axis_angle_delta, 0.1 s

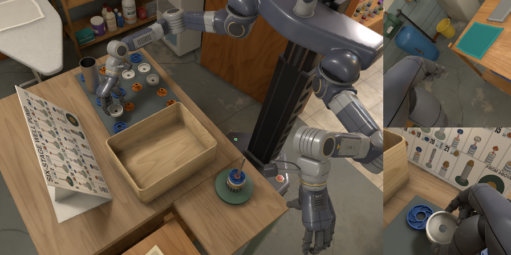R 601 -362 69, 0 43 -90, 100 0 0, 35, tips 15 12 124, 15 79 126, 6 44 71, -10 40 63, -21 40 57. L 556 436 331, -1 0 -100, -50 -87 0, 96, tips 15 12 123, 21 -106 124, 4 -106 125, -13 -107 122, -28 -104 102. Base. Camera 965 438 1126, -42 -41 -81, -74 67 5

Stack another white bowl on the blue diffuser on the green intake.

right position: -1.2 4.7 3.9; rotation: 0.08 0.12 0.99 1.8; gripper: 1.9; thumb: 0.1 1.3 -0.1; index: 0.1 -1.2 -0.1; middle: 0.0 0.0 -0.2; ring: 0.0 0.0 -0.2; little: 0.0 0.0 -0.2
left position: 0.0 0.0 0.0
